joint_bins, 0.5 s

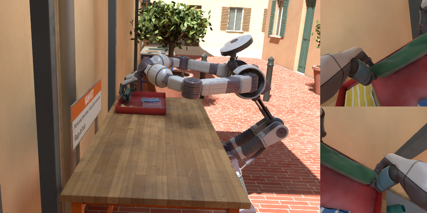R joints 131 36 -91 87 59 -70 61, 939 -124 916, 6 -1 -100, 100 -6 6, 0, tips 22 50 152, 29 71 154, 6 69 153. L joints 125 35 -81 87 56 -73 54, 942 115 917, 6 1 -100, -100 0 -6, 0, tips 22 -51 151, 30 -71 154, 6 -67 153. Torso joints 272. Base. Camera 724 2383 1459, -1 -97 -26, -100 0 4

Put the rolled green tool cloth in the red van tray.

126 130 128 133 129 126 130 0 128 128 128 128 128 128 128 128 128 128 131 124 133 131 128 132 0 128 128 128 128 128 128 128 128 128 125 128 128 128
